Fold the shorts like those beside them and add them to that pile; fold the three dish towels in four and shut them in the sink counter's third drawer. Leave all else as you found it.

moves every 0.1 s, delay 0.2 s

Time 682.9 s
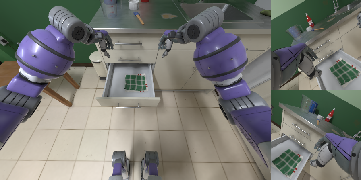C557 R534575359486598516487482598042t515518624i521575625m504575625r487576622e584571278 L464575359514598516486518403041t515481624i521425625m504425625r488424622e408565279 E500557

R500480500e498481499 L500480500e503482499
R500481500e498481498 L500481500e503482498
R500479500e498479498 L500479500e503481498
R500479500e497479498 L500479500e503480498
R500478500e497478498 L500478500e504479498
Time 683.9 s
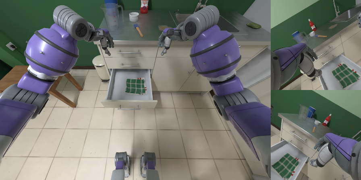C557 R534577365486598516487482598042t515518624i521575625m504575625r487576622e582574281 L464578365514598515486517403041t515481624i521425625m504425625r488424622e411569282 E500557

R500500500 L500500500
hold
hold
hold
R500499500499500500500
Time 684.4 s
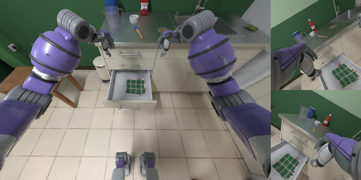C557 R534579366486598516487482598042t515518624i521575625m504575625r487576622e581575281 L464579365514598515486517402041t515481624i521425625m504425625r488424622e412570282 E500557

R500499500 B499499497
B497496490
B494492480
B491487470
B488483461
L501499499500500500500 B485479452
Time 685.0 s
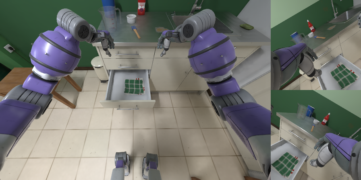C557 R535579365486598515487484598042t515518624i521575625m504575625r487576622e583574280 L464579365514598515486517402041t515481624i521425625m504425625r488424622e415570282 E500557

B482476443
B480473436
B478471431
B476469426
B475468422
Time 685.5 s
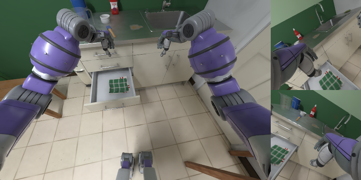C557 R534579366486598515487483598042t515518624i521575625m504575625r487576622e581574281 L464579365514598515486517402041t515481624i521425625m504425625r488424622e412570282 E500557

B475468420
B474467417
B473466417
B473465417
B475467421
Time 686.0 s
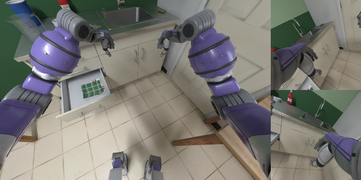C557 R534579365486598515487483598042t515518624i521575625m504575625r487576622e585574277 L464579365514598515486517402041t515481624i521425625m504425625r488424622e417570283 E500557

B476469424
B478471430
B479473435
B481476442
B484479449
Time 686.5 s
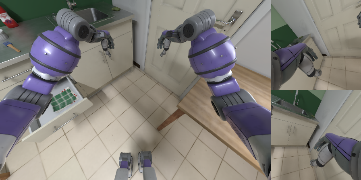C557 R534578366486598515487483598042t515518624i521575625m504575625r487576622e584574278 L464579365514598515486517402041t515481624i521425625m504425625r488424622e415570283 E500557

B487482457
B491486467
B493490477
B496494486
B499497493
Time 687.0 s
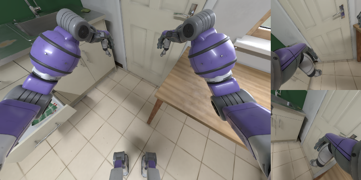C557 R534578366485598515487483598042t515518624i521575625m504575625r487576622e581574281 L464578365514598515486517402041t515481624i521425625m504425625r488424622e413570282 E500557

B503497492
B506493484
B509487474
B512482464
B515478454
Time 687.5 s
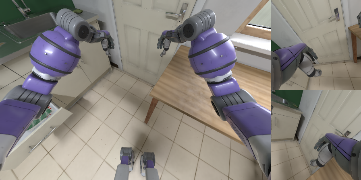C557 R535578366486598515487483598042t515518624i521575625m504575625r487576622e583574281 L464579365514598515486517402041t515481624i521425625m504425625r488424622e415570283 E500557

L501500501 B518474445
B521470438
B522467432
B523465428
B525462422
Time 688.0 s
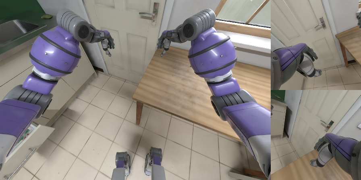C557 R535578366486598515487483598042t515518624i521575625m504575625r487576622e584574280 L464578365514598515486517402041t515481624i521425625m504425625r488424622e416570285 E500557

B526461419
B526460417
B526459416
B526460418
B526461419
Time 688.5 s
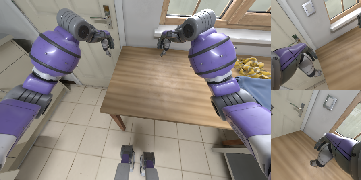C557 R534579365486598515487483598042t515518624i521575625m504575625r487576622e585574280 L464579365514598515486517402041t515481624i521425625m504425625r488424622e417570286 E500557

B524463423
B523465427
B521468434
B520471438
B518474446
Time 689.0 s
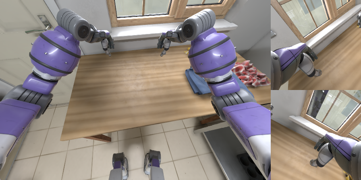C557 R534578366486598515487483598042t515518624i521575625m504575625r487576622e584574280 L464578365514598515486517402041t515481624i521425625m504425625r488424622e416570285 E500557

B516478454
B512483464
B509488473
B505493484
B503497493
